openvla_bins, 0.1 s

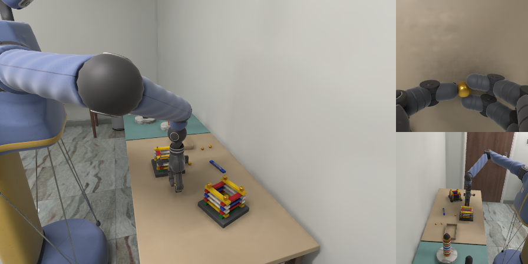R -97 245 984, -5 92 40, -28 -40 87, 6, tips 0 -17 158, 15 15 160, -15 10 159. Base. Camera 644, 5 -92 -40

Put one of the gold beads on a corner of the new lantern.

123 113 132 127 142 134 0 128 128 128 128 128 128 128 128 128 128 128 128
